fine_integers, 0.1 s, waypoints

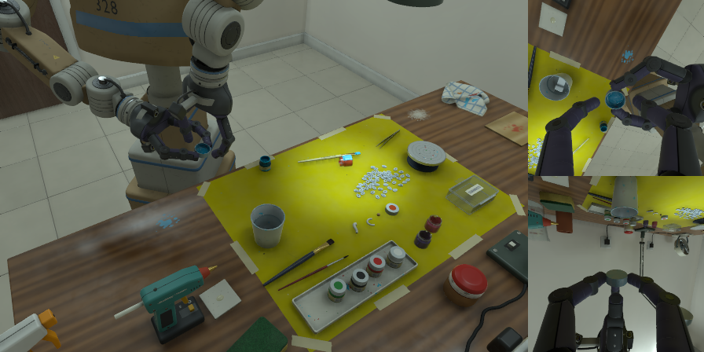R 422 283 962, 26 94 -21, -96 26 0, 26, tips 0 -21 145, 0 22 146. L 425 293 978, -5 -20 -98, -25 -94 21, 45, tips 0 31 146, 0 -30 146. Camera 923 525 1396, -71 -16 -68, -23 97 1
42246,28288,96249,-11398,14950,9246,2617,0,-2079,14538,0,2198,14596,42469,29274,97785,29070,-3847,-351,4520,0,3138,14580,0,-3042,14640

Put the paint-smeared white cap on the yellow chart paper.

42219,28335,96233,-11479,14899,9292,1174,0,-705,14057,0,97,13840,42583,29683,99549,29068,-3840,-362,4550,0,3175,14579,0,-3090,14632
